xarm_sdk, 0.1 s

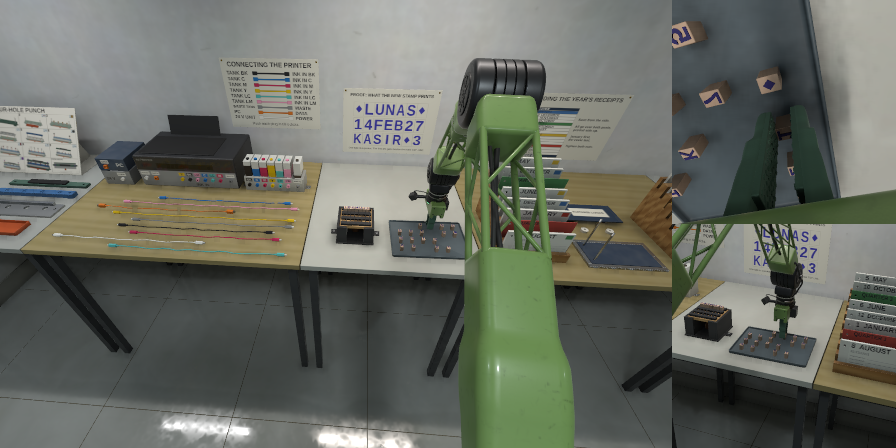R 962 -85 10, 0 0 -100, 100 1 0, 13. Base. Camera 25 201 794, 76 5 -64, 7 -100 0
arm.set_servo_cartesian([961.7, -84.5, 9.7, -180.0, 0.0, 90.7])
arm.set_gripper_position(108)
base.move(0.0, 0.0, 0.0)

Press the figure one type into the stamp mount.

arm.set_servo_cartesian([961.8, -84.5, 9.7, -180.0, 0.0, 90.7])
arm.set_gripper_position(0)
